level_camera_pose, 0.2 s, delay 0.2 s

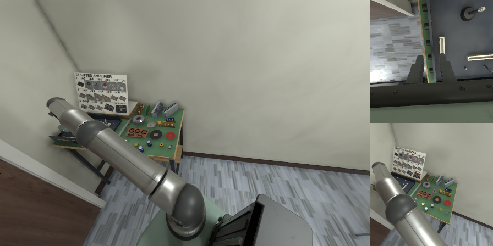R -636 573 484, -14 99 2, 13 0 99, 26. Camera 688, 0 70 71, 100 0 0
R341643371486599502513500599026

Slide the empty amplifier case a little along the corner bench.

R341649372486599502512500599026
